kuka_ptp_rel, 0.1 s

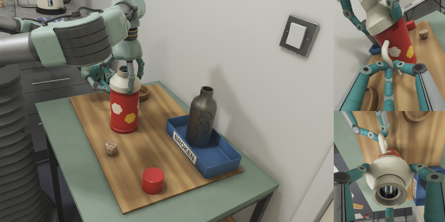R joints 115 49 -107 100 -108 109 -120, 490 -281 187, 0 0 -100, 70 -71 0, 92, tips 0 -56 146, 47 28 147, -45 26 147. L joints 66 20 -85 105 42 -25 129, 498 -178 107, 30 -91 -27, -95 -31 0, 5, tips 0 17 145, 7 -5 144, -4 -5 143. Torso joints 309. Base. Camera 83 -1006 622, 53 65 -54, 81 -57 11

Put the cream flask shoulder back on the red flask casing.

R: PTP_REL {A1 -0.11, A2 0.07, A3 -0.01, A4 0.09, A5 -0.05, A6 -0.12, A7 0.08}
R: GRIP(77.9)
R: SET_middle({middle_x 0.8, middle_y 1.2, middle_z -0.2})
L: GRIP(10.5)
